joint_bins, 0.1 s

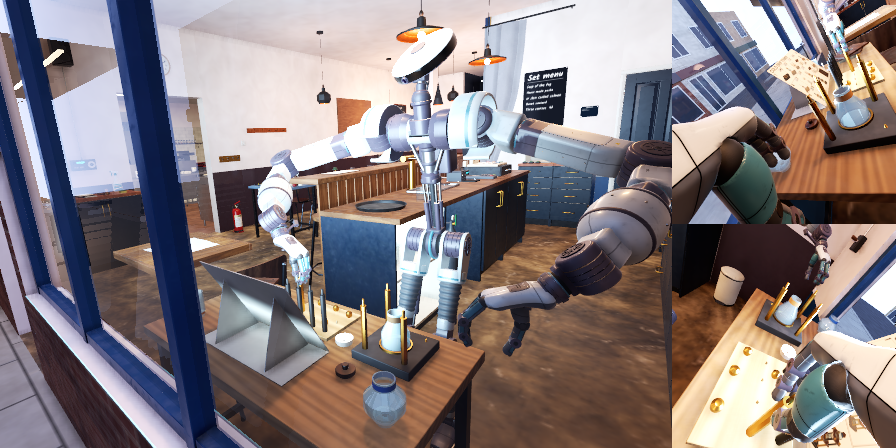R joints 62 71 -83 112 103 -40 -57, 483 -266 862, 1 5 -100, 18 98 5, 10, tips 22 41 154, 34 71 155, 9 72 155. L joints 31 74 -43 94 128 -44 -78, 569 432 892, 13 -23 -96, -47 84 -26, 68, tips 21 -14 153, 34 -102 155, 9 -102 154. Torso joints 554. Base. Camera 1310 658 1338, -73 -65 -22, -65 76 -6

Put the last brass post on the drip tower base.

128 128 128 128 128 128 128 0 128 129 127 128 128 127 128 128 128 128 128 128 128 128 128 128 146 128 128 128 128 128 128 128 128 128 128 128 128 128
